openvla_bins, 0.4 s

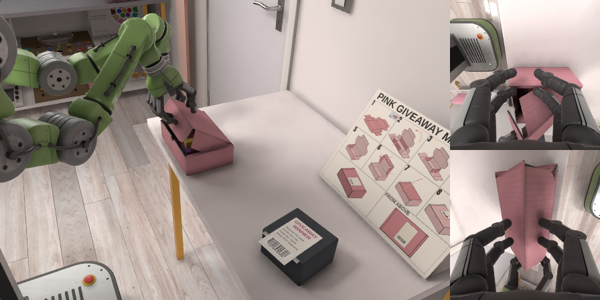R -124 -108 1101, 34 66 67, -83 54 -11, 44, tips 19 -29 147, 18 30 146, -18 31 147, -18 -29 147. L -179 -118 1231, 11 93 36, 91 -24 34, 28, tips 18 22 147, 18 -22 147, -18 -22 147, -18 23 147. Base. Camera 1434, 2 -82 -58

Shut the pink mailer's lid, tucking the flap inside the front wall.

134 136 138 114 111 153 85 128 128 128 128 128 128 128 126 127 128 128 128 128 128 128 128 128 128 57 128 128 128 128 128 128 128 129 127 128 128 127 128 128 128
